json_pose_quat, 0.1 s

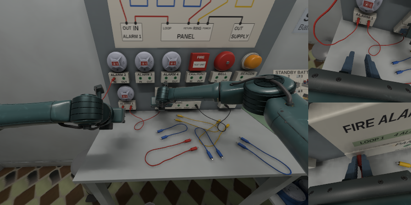R 665 -58 69, 70 0 -71, -1 -100 0, 12. L 474 145 135, 70 1 -71, 0 -100 -1, 28. Base. Head -2 31. Camera 119 -3 427, 85 -3 -52, -3 -100 0
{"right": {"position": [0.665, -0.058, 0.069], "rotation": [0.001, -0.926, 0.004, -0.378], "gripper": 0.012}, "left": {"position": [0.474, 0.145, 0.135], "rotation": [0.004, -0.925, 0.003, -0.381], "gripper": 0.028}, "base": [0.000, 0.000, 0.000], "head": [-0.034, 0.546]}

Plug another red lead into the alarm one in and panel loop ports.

{"right": {"position": [0.666, -0.058, 0.069], "rotation": [0.001, -0.924, 0.003, -0.383], "gripper": 0.026}}
